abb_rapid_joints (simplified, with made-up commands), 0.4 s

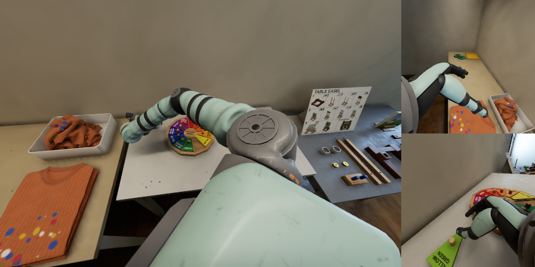R joints 69 36 -97 65 84 -119 -120, 556 -351 68, 61 -44 -66, -58 -81 1, 19, tips 13 17 104, 13 62 105, 6 37 62. L joints 92 88 -44 124 -139 103 -83, 464 240 559, 59 -52 -61, -63 -77 5, 81, tips 13 10 103, 18 -89 104, 3 -89 105. Torso joints 329. Base. Head -54 50. Camera 63 -62 633, 34 -52 -78, -81 -58 4
T_ROB_R: MoveAbsJ [68.7,36.0,-96.8,65.2,84.0,-118.8,-119.6], v10, fine, tool0;
T_ROB_R: g_MoveTo 19.4;
T_ROB_R: Set_thumb [12.8,17.3,104.1];
T_ROB_R: Set_index [12.9,61.6,105.2];
T_ROB_R: Set_middle [5.5,36.9,62.0];
T_ROB_L: MoveAbsJ [91.6,88.0,-43.9,123.7,-138.9,102.9,-82.6], v10, fine, tool0;
T_ROB_L: g_MoveTo 80.6;
T_ROB_L: Set_thumb [12.7,10.3,103.3];
T_ROB_L: Set_index [17.8,-89.0,104.3];
T_ROB_L: Set_middle [3.4,-89.5,105.3];
Set_torso [329.1];
Set_base [0.0,0.0,0.0];
Set_head [-54.2,50.0];

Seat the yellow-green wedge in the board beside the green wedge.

T_ROB_R: MoveAbsJ [66.7,28.3,-97.6,53.1,75.5,-109.9,-126.9], v150, fine, tool0;
T_ROB_R: g_MoveTo 19.2;
T_ROB_R: Set_thumb [12.5,16.6,104.1];
T_ROB_R: Set_index [12.8,61.6,105.0];
T_ROB_R: Set_middle [5.5,36.8,61.8];
Set_base [0.1,0.0,0.0];
Set_head [-54.1,49.9];
